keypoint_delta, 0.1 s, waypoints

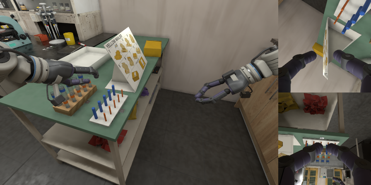R 225 311 363, -69 71 15, -21 0 -98, 4, tips 0 -10 146, 0 10 146. L -167 232 373, 43 57 70, -84 53 9, 26, tips 0 22 146, 0 -21 147. Base. Head -3 38. Camera 463, 0 62 79, 100 0 0

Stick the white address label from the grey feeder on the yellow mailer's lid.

R501501501501499502499499494t500500500i500501500 L500500500497503501505498500t500500500i500500500 B508556469 E501500
